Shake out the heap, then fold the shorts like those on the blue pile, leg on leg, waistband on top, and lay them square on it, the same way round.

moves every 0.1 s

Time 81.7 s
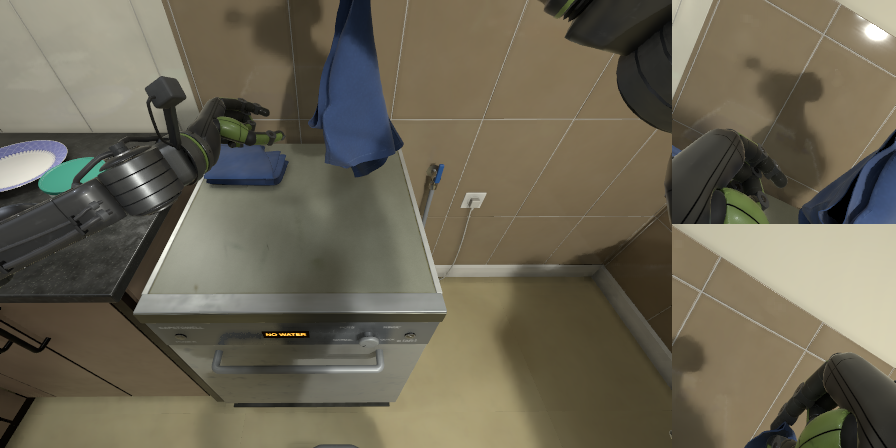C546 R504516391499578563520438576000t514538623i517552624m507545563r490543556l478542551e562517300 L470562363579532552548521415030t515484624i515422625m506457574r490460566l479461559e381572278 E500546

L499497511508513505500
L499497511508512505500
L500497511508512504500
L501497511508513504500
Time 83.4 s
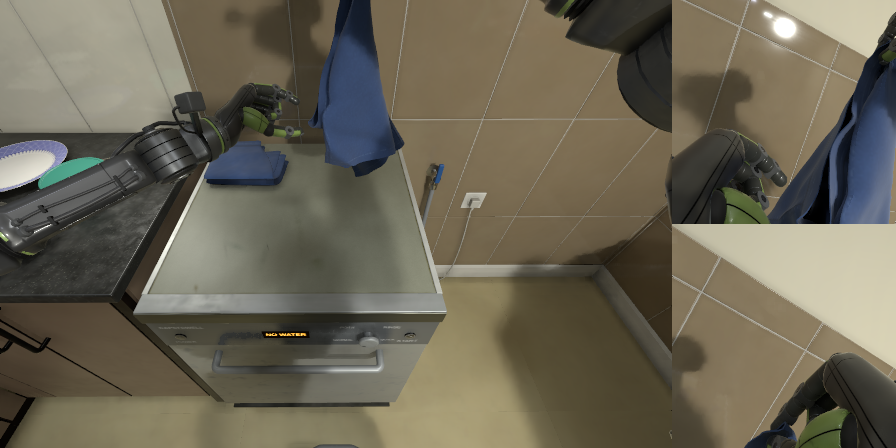C546 R504516390499578563520438576000t514538623i517552624m507545563r490543556l478542551e562517300 L479564375589534530513544411032t515485625i515421625m506457574r490460566l479461560e387569285 E500546

hold
hold
hold
hold
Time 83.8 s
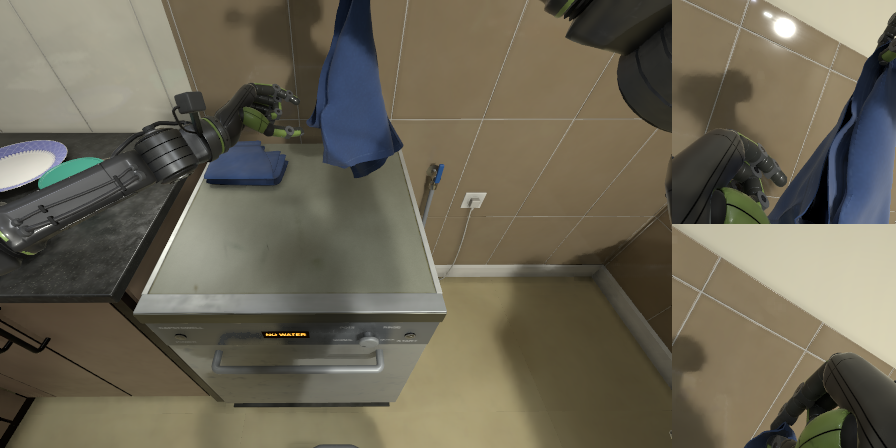C546 R504516390499578563520438576000t514538623i517552624m507545563r490543556l478542551e562517300 L479564375589534530513544411032t515485625i515421625m506457574r490460566l479461560e387569285 E500546

hold
hold
hold
hold
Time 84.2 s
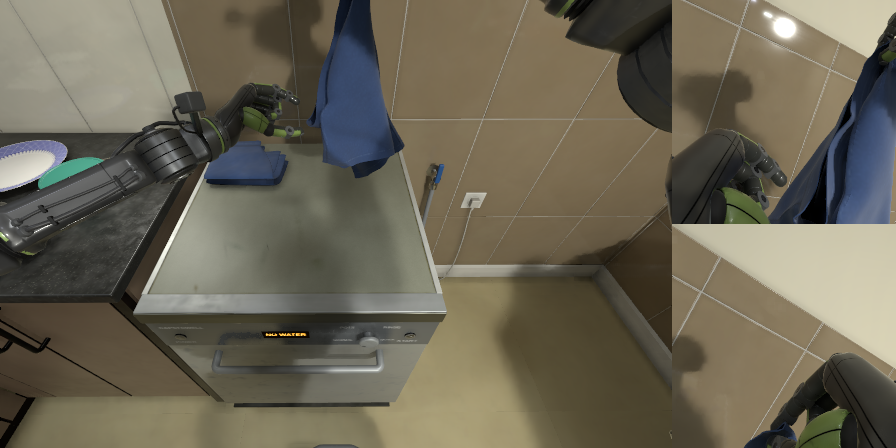C546 R504516390499578563520438576000t514538623i517552624m507545563r490543556l478542551e562517300 L479564375589534530513544411032t515485625i515421625m506457574r490460566l479461560e387569285 E500546

hold
hold
hold
hold
L501499499500501500500t500498500
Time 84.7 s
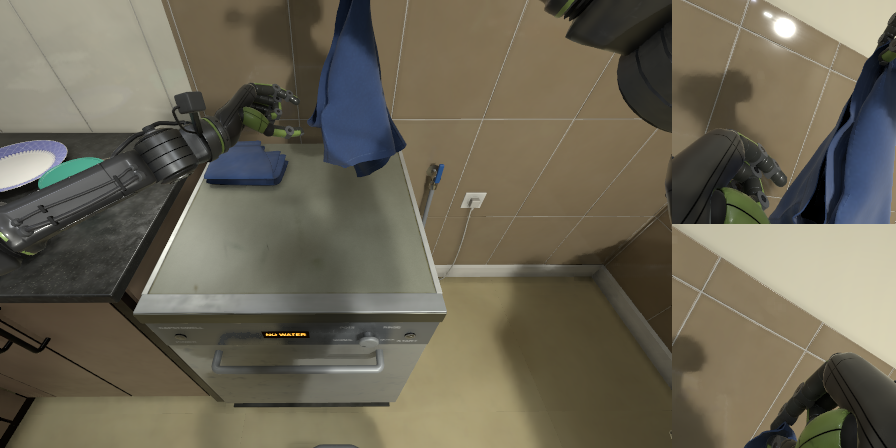C546 R504516390499578563520438576000t514538623i517552624m507545563r490543556l478542551e562517300 L479564375589534530513544411032t515485625i515421625m506457574r490460566l479461560e387569285 E500546

L501500500t501493499i501506500m500500499r500500499l500500499
L502501501500502499500t500498500i500503500m500500501r499500500l501500500
L503501501500503498500t501492499i501507499m500500499r500500499l500500499
L504502501500504497500t500501500i500499500m500500501r500500501l500500501
